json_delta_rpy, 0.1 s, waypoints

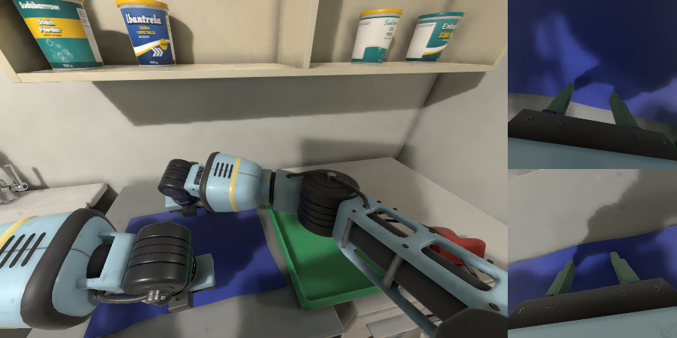R 658 19 873, 43 -4 -90, -10 -100 0, 65. L 424 39 875, 25 -2 -97, -7 -100 1, 65. Base. Head -18 33. Camera 208 -28 1303, 79 -26 -55, -32 -95 0

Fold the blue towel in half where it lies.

{"right": {"position": {"x": 0.4, "y": -0.4, "z": -12.3}, "rotation": {"roll": 0.3, "pitch": 0.0, "yaw": -0.6}}, "left": {"position": {"x": 0.8, "y": -1.8, "z": -12.1}, "rotation": {"roll": -0.1, "pitch": -0.1, "yaw": 0.0}}, "base": {"forward": 0.1, "left": 0.4, "turn_left": 0.0}, "head": {"pan": 0.3, "tilt": -0.7}}
